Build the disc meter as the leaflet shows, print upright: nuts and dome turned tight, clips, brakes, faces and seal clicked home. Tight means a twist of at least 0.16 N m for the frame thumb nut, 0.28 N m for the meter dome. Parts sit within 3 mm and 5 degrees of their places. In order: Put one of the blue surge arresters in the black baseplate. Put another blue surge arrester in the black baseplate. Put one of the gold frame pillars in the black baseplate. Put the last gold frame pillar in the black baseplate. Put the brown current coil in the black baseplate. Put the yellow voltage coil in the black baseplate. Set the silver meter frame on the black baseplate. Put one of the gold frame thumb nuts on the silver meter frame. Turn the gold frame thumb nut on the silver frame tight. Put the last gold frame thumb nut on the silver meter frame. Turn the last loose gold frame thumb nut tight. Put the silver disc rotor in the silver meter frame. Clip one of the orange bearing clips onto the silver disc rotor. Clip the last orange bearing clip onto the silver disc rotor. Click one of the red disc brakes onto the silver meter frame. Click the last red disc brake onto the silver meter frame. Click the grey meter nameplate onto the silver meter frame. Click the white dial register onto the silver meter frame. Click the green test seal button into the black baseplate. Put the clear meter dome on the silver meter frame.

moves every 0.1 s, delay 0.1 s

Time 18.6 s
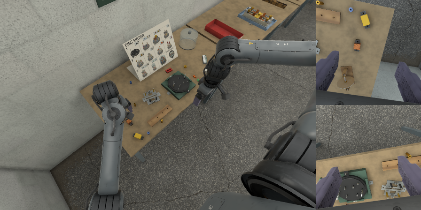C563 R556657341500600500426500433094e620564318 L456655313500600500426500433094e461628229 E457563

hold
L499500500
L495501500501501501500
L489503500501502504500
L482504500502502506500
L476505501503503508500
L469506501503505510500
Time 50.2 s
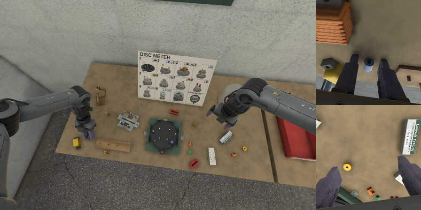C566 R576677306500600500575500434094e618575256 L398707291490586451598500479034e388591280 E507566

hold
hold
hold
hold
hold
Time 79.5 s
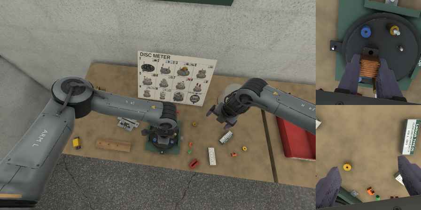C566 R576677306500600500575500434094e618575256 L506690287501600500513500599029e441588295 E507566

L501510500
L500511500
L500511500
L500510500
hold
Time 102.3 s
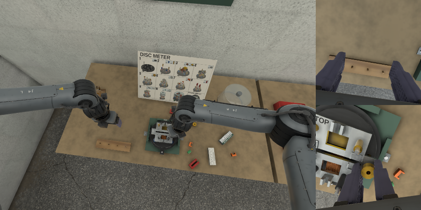C566 R522687291500600500598500518022e587589274 L440675302500600500599500488074e381569280 E507566

R500501500500557500500e500500500
R500501500500557500500e500500500
R500501500500557500500e500500500
R500501500500557500500e500500500
R500501500500557500500e499499501
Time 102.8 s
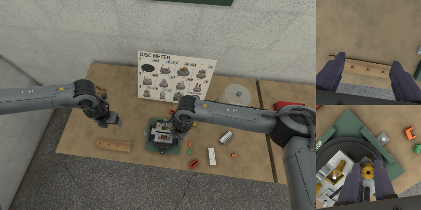C566 R522687291500600500569500428022e587589274 L440675302500600500599500488074e381569280 E507566

R500501500500558500500e499499501
R500501500500557500500e500500500
R500501500500557500500e499500500
R500501500500557500500e499501500
R500501500500557500500e500500500
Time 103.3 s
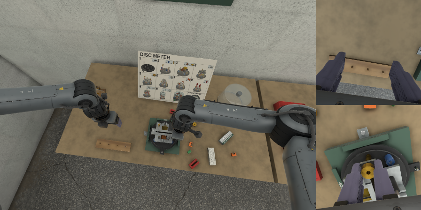C566 R522687291500600500457500410022e587589274 L440675302500600500599500488074e381569280 E507566

R500501500500557500500e500503499
R500501500500557500510e500500500
R500501500500558500508
R500501500500553500500e501509497
R500501500500533500500
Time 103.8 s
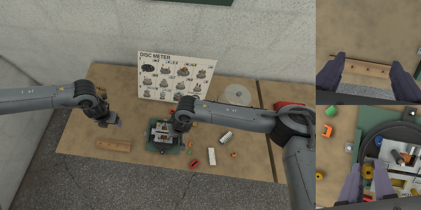C566 R522687291500600500400500497023e587591273 L440675302500600500599500488074e381569280 E507566

hold
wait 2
R500500500500500500500
hold
hold
R500500500500475500500
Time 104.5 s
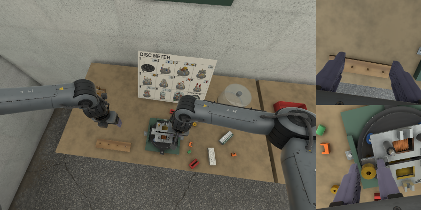C566 R522687291500600500401500516030e588591273 L440675302500600500599500488074e381569280 E507566

R500500501500450500500
R500500501500443500500e496485506
R500500500500443500500
R500500500500443500500
R500500500500442500500e493484506
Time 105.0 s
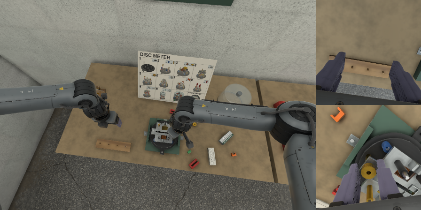C566 R522687291500600500436500423030e586585275 L440675302500600500599500488074e381569280 E507566

R500500500500442500500
R500500500500442500500
R500500500500442500500e493483505
R500500500500442500500
R500499501500443500500
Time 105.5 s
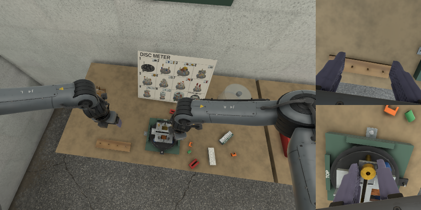C566 R522687291500600500541500409030e582576278 L440675302500600500599500488074e381569280 E507566

R500500500500443500500e491484504
R500500500500442500500
R500500500500442500500e494493502
R500500500500442500500e500500500
R500500499500443500500e500499500
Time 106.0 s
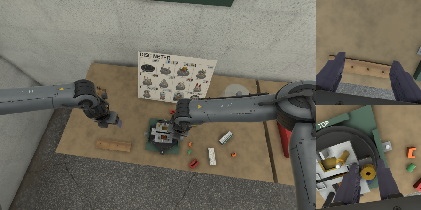C566 R522687291500600500600500496030e578570280 L440676302500600500599500488074e381569280 E507566

R500500499500442500500e501499500 Le502498500
R499499500500442500500e502503499
R500500501500443500500e500500500
R500501500500442500500e500500500 Le499502499
R500500499500442500500
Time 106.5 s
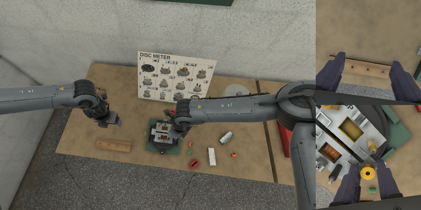C566 R522686291500600500548500588030e578570280 L440675302500600500599500488074e381568280 E507566

R500499501500442500500
R500500501500442500500e504507498 Le500500501
R500500500500442500482e510512497
R502501499499443500500e503504499
R500500500500450500500
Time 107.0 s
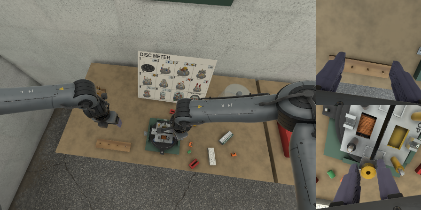C566 R523687291500600499443500582030e579570280 L440675302500600500599500488074e381569280 E507566

R499499500500491500500
R500499500500534500500
R500499500500553500500
R500499500500557500500
R500499501500557500500
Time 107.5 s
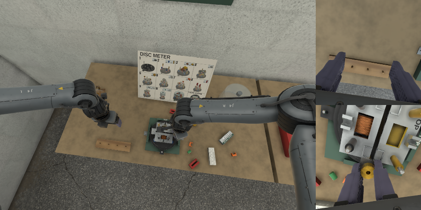C566 R522687291500600500478500598021e581573279 L440675302500600500599500488074e381568280 E507566

R499499501500557500500
R499499501500557500500
R500499500500556500500
R500499501500557500500e504506497
R500499501500557500500
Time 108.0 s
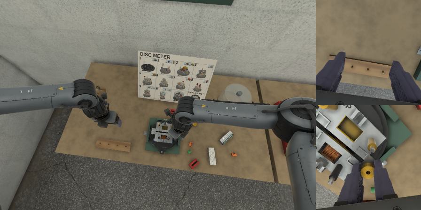C566 R522687291500600500583500556021e586583276 L440675302500600500599500488074e381569280 E507566

R500499501500557500500
R500499501500557500500
R501499501500557500500
R501499501500557500500e502507497
R501499501500556500500e499498501
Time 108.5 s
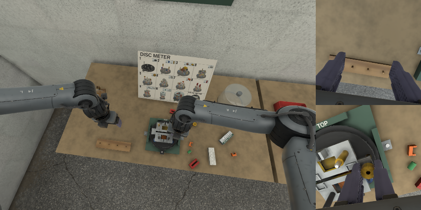C566 R522687291500600500587500451021e588590273 L440675302500600500599500488074e381569280 E507566

R501499501500556500500e499498501
R501499501500557500500e499498501
R501499501500557500500e499498501
R501499501500556500500e499498501
R501499500500556500500e500497501
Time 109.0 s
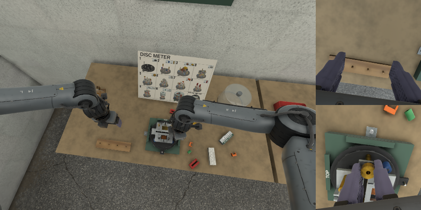C566 R522687291500600500509500400021e587589274 L440675302500600500599500488074e381569280 E507566

R501499500500557500500e500499500
R501499500500557499500e500500500
R501499500500557499500e501499500
R501499500500557500510e500497501
R501499500500557500508
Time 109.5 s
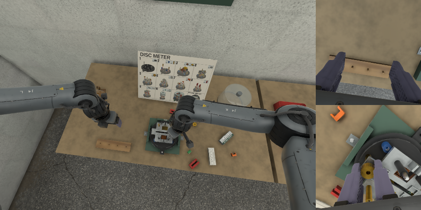C566 R522687291500600500410500456021e587589274 L440675302500600500599500488074e381569280 E507566

R501499499500553499500
R501499499500532499500
R501499500500511500500
R500499500
hold
